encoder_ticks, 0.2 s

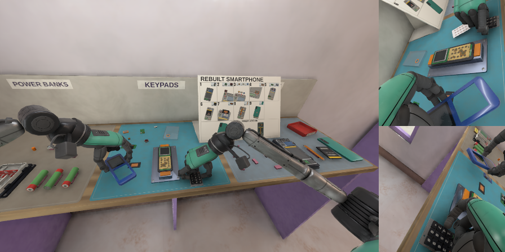R joints 38 55 -29 115 88 -77 -42, 439 -168 -4, 1 0 -100, 17 99 0, 23, tips 17 21 106, 17 73 107, 6 45 63, -10 42 56, -22 42 51. L joints 85 48 -73 104 88 -61 -11, 523 73 58, 0 0 -100, -44 90 0, 47, tips 15 -15 124, 23 -76 126, 7 -76 126, -10 -43 56, -22 -42 51. Torso joints 198. Base. Camera 169 -30 414, 78 -29 -55, -32 -95 6
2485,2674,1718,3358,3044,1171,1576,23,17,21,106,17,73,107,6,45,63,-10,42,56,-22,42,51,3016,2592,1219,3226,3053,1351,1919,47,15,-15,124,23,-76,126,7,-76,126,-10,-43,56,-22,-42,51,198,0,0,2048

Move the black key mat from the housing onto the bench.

2485,2674,1718,3358,3044,1170,1576,23,17,20,106,17,74,107,6,45,63,-10,41,56,-22,42,51,3016,2592,1219,3226,3053,1351,1919,31,16,-35,121,22,-67,124,7,-67,124,-10,-43,56,-22,-42,51,198,0,0,2048
